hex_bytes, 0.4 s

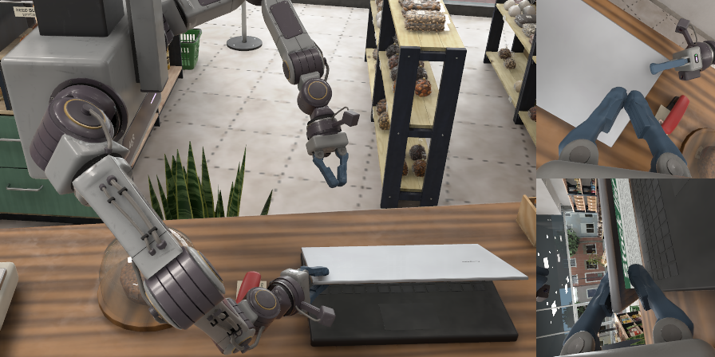R 100 796 859, 66 24 71, 7 92 -38, 6. L 135 669 997, 23 66 -71, -93 -6 -36, 0. Base. Camera 922, 0 55 83, 100 0 0

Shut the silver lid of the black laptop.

8068827EE86E807864FFF800800800800800800FFF800800800
